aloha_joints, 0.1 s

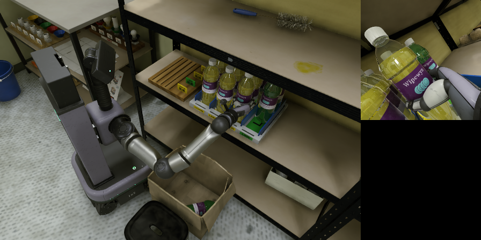R joints 103 86 107 85 110 34 -110, 556 -413 737, 68 73 -4, 73 -68 0, 56, tips 12 6 105, 17 75 105, 3 76 105, -11 76 102. Torso joints 197. Base. Camera -167 -947 1521, 39 55 -74, 82 -58 0
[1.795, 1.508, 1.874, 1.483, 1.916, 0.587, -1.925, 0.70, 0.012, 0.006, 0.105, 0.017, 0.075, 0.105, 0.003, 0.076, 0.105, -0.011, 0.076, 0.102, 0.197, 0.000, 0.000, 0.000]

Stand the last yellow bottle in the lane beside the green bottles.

[1.800, 1.507, 1.878, 1.482, 1.909, 0.596, -1.920, 0.51, 0.017, 0.035, 0.101, 0.017, 0.057, 0.105, 0.003, 0.069, 0.104, -0.010, 0.070, 0.102, 0.197, 0.000, 0.000, 0.000]
